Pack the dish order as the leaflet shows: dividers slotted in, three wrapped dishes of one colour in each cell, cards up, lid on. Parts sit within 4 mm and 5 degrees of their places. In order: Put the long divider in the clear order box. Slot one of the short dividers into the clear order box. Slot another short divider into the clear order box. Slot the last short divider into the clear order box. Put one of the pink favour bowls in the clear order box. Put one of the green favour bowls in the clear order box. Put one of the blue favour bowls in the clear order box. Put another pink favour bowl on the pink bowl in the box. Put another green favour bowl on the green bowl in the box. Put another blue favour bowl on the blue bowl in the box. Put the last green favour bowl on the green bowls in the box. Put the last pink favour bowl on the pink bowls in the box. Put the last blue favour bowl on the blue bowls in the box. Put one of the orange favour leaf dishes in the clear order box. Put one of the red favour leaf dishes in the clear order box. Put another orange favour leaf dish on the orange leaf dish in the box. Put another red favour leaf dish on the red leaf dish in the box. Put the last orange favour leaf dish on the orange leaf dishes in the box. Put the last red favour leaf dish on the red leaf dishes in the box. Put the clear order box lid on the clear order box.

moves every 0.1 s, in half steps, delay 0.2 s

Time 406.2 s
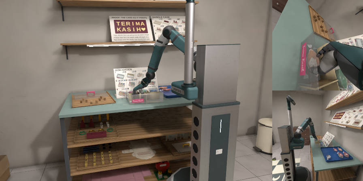C512 R506606654503599511409498542030t515516624i515578625m506544574e566475615

R497502492492514503500t501501500
R497500492494510502500
R495492491497508502500
R494472489
R494452489t499500500
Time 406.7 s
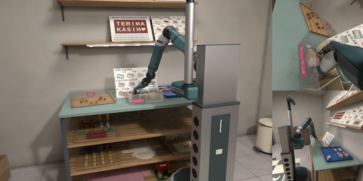C512 R506606654499600502416499554029t516517624i515578625m506544574e567475616

R496436488
R496430488
R494440489i500499500
R494458489
R494480489
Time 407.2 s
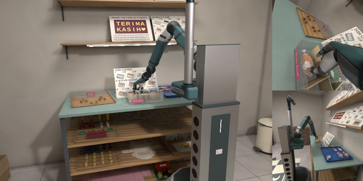C512 R506593654498600501416498555029t515517624i515578625m506544574e574467611

hold
hold
Rt500497500i500502500
R508502497502504499500t500485500i500514500
R525502509502508499500i500514500
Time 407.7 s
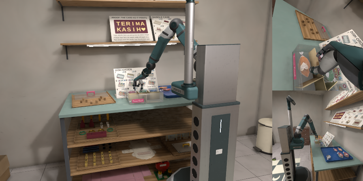C512 R506587654498600501416498555029t515517624i515577625m506544574e578464609

R548500526500514500500
R569502540502520499500
R582502551502524499500
R585502558500524497500
R587502564500526497500
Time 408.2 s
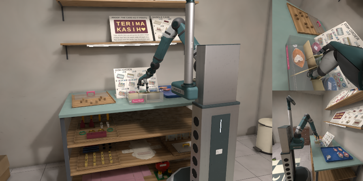C512 R519587662499600501423498564051t515502624i515591625m506544574e582462611

R586504570502526499500
R584504574502526499500
R584506577500526497500
R582506581502526499500
R580508585502526499500
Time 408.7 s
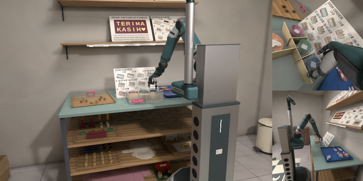C512 R539588679499600501439499579051t515502624i515591625m506544574e590461617

R577508587502524499500
R574508590502522499500
R571510592502520499500
R566512596502518499500
R563512598502518499500
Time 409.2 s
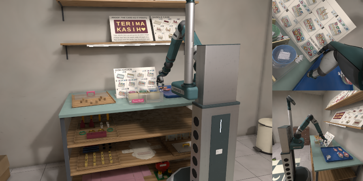C512 R559590702500600501458499591051t515502624i515591625m506544574e597465627

R560512600502516499500
R555512601502514499500
R551514602502512499500
R544514600502510499500
R538514595503510500500
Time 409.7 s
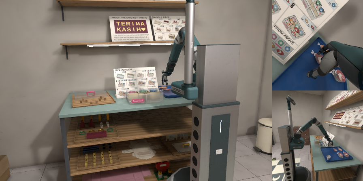C512 R574593729501600501472500596051t515502624i515591625m506544574e601475641

R529512574503508500500
R520508553
R512504529
R507502510
R504500499500500500500
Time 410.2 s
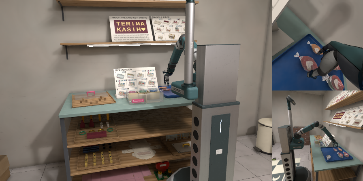C512 R582596752501600501480499598051t515502624i515591625m506544574e604488652

hold
hold
hold
R500512497
R502528496501500502500
R503542498
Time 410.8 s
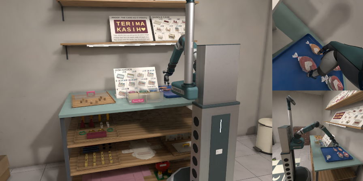C512 R582596753502600501480500598051t515502624i515591625m506544574e604489653

R503550498
R503544498
R503532498
R503518498503500500500
hold
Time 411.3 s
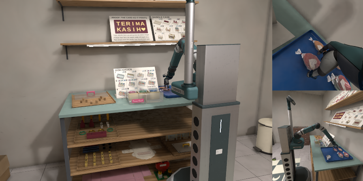C512 R582605753501600501480499598051t515502624i515591625m506544574e604495656

R502502496500500500500
hold
Rt500502500i500498500
R502500499t500505500i500495500
hold
Rt500505500i500495500
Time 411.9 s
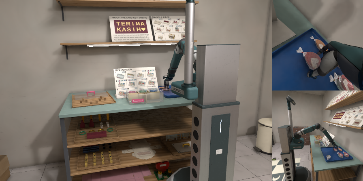C512 R582609753501600502480499598050t515502624i515591625m506544574e604496657

Rt500505500i500495500
Ri500495500
Rt500504500i500495500
Rt501500500i500499500
Rt500502500i500497500m500500498
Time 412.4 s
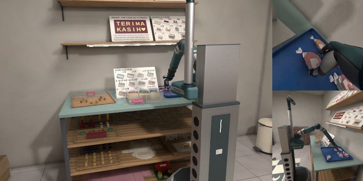C512 R582609753501600502480499598039t515509624i515583625m506544574e604496657

Rm500500497
Rt500503500i500497500m500500497
Rt500504500i500497500m500500497
R502498496
hold
Rm500500499
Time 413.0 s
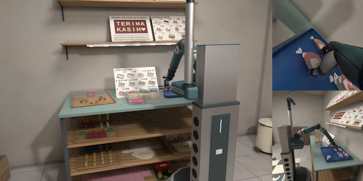C512 R582609753501600502480499598038t515509624i515582625m506544571e604496657

hold
hold
R503496498
R503480498
R503460498
R502438496t500503500i500496500
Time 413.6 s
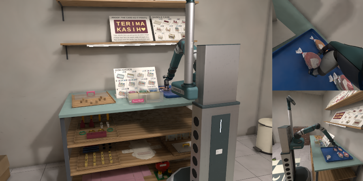C512 R583608753501600502480499598038t515510624i515582625m506544569e604496657

R497434490t500503500
R490462470500498500500
R487500457500496500500t501504500
R490534467
R495552484
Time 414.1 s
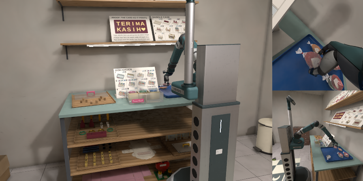C512 R581596749501600502479498598035t515511624i515580626m506544569e604486651

R500554493
R500542497
R502528496
R502514496
R502506496
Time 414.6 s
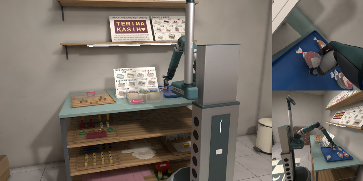C512 R580606746501600502478499598035t515512624i515580626m506544569e603490654

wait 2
Rt500503500
R502500499t500501500i500499500
Rt500499500i500501500
Rt500497500i500503500
Rt500495500i500505500
Rt500490500i500511500m500500502
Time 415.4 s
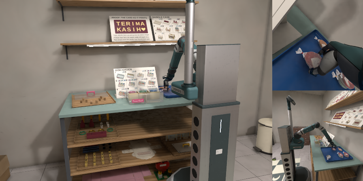C512 R580608746501600502478498598036t515511624i515581626m506544569e603492654

Rt500492500m500500503
R500492497t500496500m500500504
R500480497
R497464500504500502500m500500502
R491452505510500503500
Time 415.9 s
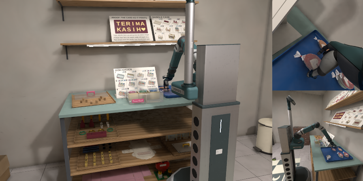C512 R580607746501600502478498598051t515502625i515592626m506544573e603491654

R479458511516500505500
R467476520525498509500
R461488525531498511500
R458492525533498513500
R461492522530498512500
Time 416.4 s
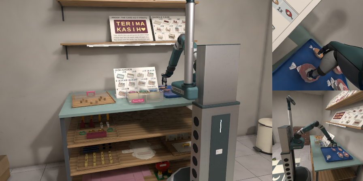C512 R575598749497599514478486597051t515502625i515592626m506544574e602487651

R465494520527498512500
R471494515523498510500
R480496510516500508500
R490498503508500504500
R496500501
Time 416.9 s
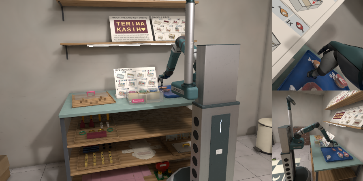C512 R565595757486591539480459589051t515502625i515592626m506544574e598491653

hold
R500500497
hold
R502512496
R502532496501500502500
R501546494
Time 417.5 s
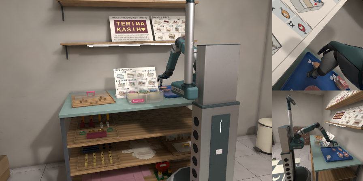C512 R564595757485590541480457588051t515502625i515592626m506544574e597492654

R500548490
R503534475
R505514458
R511502449
R518500448
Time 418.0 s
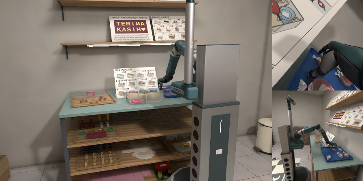C512 R564605755484590541481456588051t515502625i515592626m506544574e596498656

R527500454500502497500
R534502459
R539502465501502494500
R542500470501502494500
R549500478502504493500
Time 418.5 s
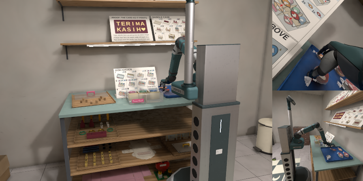C512 R570605743485590542481456588051t515502625i515592626m506544574e598492654

R552502485501504492500
R552502495501504492500
R552500503501504492500
R546500507501504492500
R540500510502504493500
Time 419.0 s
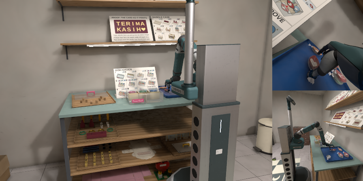C512 R582605738493590544481456588051t515502625i515592626m506544574e603489653

R526500508
R512500503
hold
hold
R507500502
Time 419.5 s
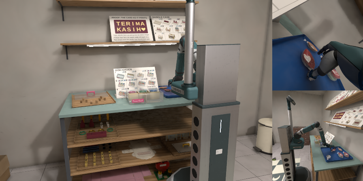C512 R590605741498589545481456587051t515502625i515592626m506544574e607489654

R517500512500502500500
R526502520500504500500
R528502526500504500500
R523500523500504500500
R513498510
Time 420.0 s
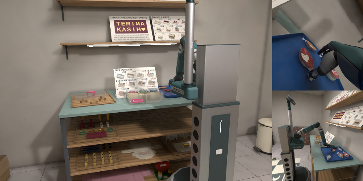C512 R593605744499589545482456588051t515502625i515592626m506544574e608490655

R503488498500500500500
R498470491497498500500
R491458492492498499500
R480462497480496497500
R472476499469494496500
